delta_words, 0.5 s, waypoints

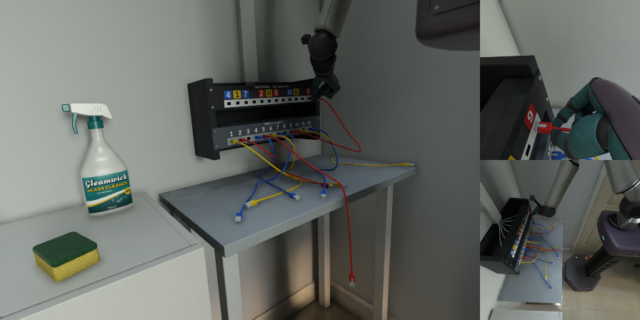R 277 -17 958, -31 71 63, 90 0 44, 0, tips 13 40 123, 16 55 126, 7 44 67, -10 40 60, -21 40 54. Base. Camera 1031, -2 20 98, 100 8 0

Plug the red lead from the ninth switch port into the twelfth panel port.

R left 15 up 4 away 15 tipaway 0 open 1t505525489i506472485m500501495r500502496l500501497 B500500500
